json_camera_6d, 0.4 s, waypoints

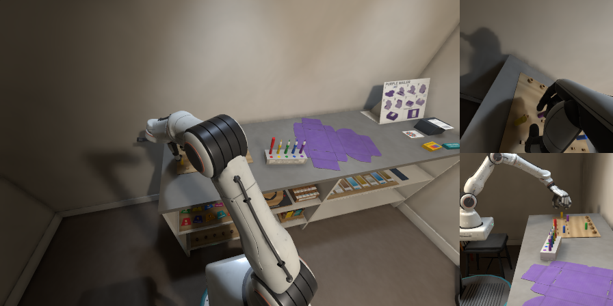R -257 9 916, 10 72 68, 11 -69 72, 20, tips 23 37 154, 24 96 156, 9 61 105, -14 57 94, -30 56 84. Base. Camera 1519, 0 -72 -69
{"arm": {"position": [-0.257, 0.009, 0.916], "rotation": [-0.989, -0.004, 0.149, 0.110, -0.690, 0.716], "gripper": 0.020, "thumb": [0.023, 0.037, 0.154], "index": [0.024, 0.096, 0.156], "middle": [0.009, 0.061, 0.105], "ring": [-0.014, 0.057, 0.094], "little": [-0.030, 0.056, 0.084]}, "base": [0.000, 0.000, 0.000]}

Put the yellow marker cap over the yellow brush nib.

{"arm": {"position": [-0.272, 0.020, 0.926], "rotation": [-0.991, -0.003, 0.137, 0.102, -0.689, 0.717], "gripper": 0.020, "thumb": [0.023, 0.037, 0.154], "index": [0.024, 0.096, 0.156], "middle": [0.009, 0.062, 0.105], "ring": [-0.014, 0.057, 0.094], "little": [-0.030, 0.056, 0.084]}, "base": [0.000, 0.000, 0.000]}
